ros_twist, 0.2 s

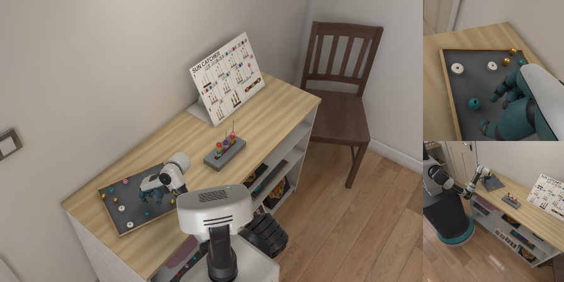R 520 -145 859, -8 12 -99, 83 56 0, 17, tips 15 25 125, 15 69 126, 6 43 74, -10 40 66, -21 39 60. Base. Camera -227 303 2063, 48 -50 -72, -72 -70 0

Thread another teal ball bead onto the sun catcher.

twist: {linear: {x: 0.001, y: 0.085, z: -0.025}, angular: {x: 0.00, y: 0.00, z: 0.00}}
gripper: {position: 0.016}
thumb: {thumb_x: 0.000, thumb_y: 0.000, thumb_z: 0.000}
index: {index_x: 0.000, index_y: 0.000, index_z: 0.000}
middle: {middle_x: 0.000, middle_y: 0.000, middle_z: 0.000}
ring: {ring_x: 0.000, ring_y: 0.000, ring_z: 0.000}
little: {little_x: 0.000, little_y: 0.000, little_z: 0.000}
cmd_vel: {linear: {x: 0.000, y: 0.000}, angular: {z: 0.00}}
